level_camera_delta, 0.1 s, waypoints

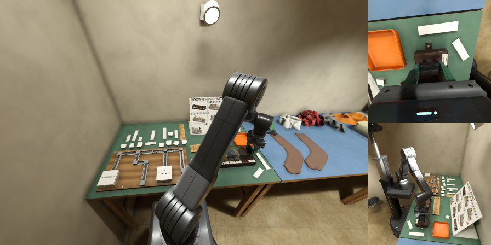R 420 617 517, 0 100 0, 9 0 -100, 53. Base. Camera 704, 0 61 79, 100 0 0

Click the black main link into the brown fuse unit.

R500512501500500500492 B500500500
